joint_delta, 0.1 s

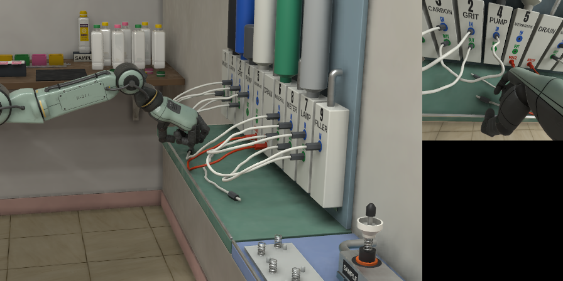R joints 0 -1 106 6 -61 29, 613 60 34, 17 40 -90, 93 -38 1, 26, tips 22 25 129, 22 88 130, 8 53 89, -13 48 80. Torso joints 690. Camera 159 -1747 552, 27 93 -26, 96 -28 2

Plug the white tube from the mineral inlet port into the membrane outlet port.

R496495494496514528501t500500501m500500500r500500500
